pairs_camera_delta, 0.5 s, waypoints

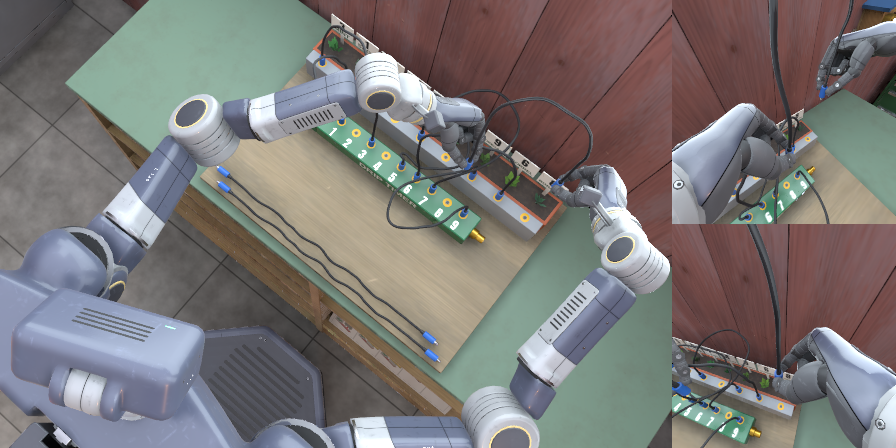R 378 -66 1128, -45 -12 88, 63 -74 22, 1, tips 15 36 124, 16 58 126, 6 45 63, -10 43 56, -22 42 51. L 225 -113 1154, 28 71 65, -86 49 -16, 1, tips 15 -36 124, 16 -57 126, 7 -45 63, -10 -43 56, -22 -42 51. Base. Camera 1363, 1 -28 -96

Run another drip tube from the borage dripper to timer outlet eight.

R: position x=+3 y=+26 z=+109 rotation rx=+0.2 ry=+0.3 rz=+0.3 grip=-1 thumb thumb_x=+1 thumb_y=+8 thumb_z=-2 index index_x=+1 index_y=-8 index_z=-2 middle middle_x=+0 middle_y=+0 middle_z=+1 ring ring_x=+0 ring_y=+0 ring_z=+0 little little_x=+0 little_y=+0 little_z=+0 | L: position x=+1 y=+33 z=+119 rotation rx=+0.2 ry=+0.6 rz=+0.1 grip=-1 thumb thumb_x=+1 thumb_y=-9 thumb_z=-3 index index_x=+2 index_y=+9 index_z=-3 middle middle_x=+0 middle_y=+0 middle_z=+0 ring ring_x=+0 ring_y=+0 ring_z=+0 little little_x=+0 little_y=+0 little_z=+0
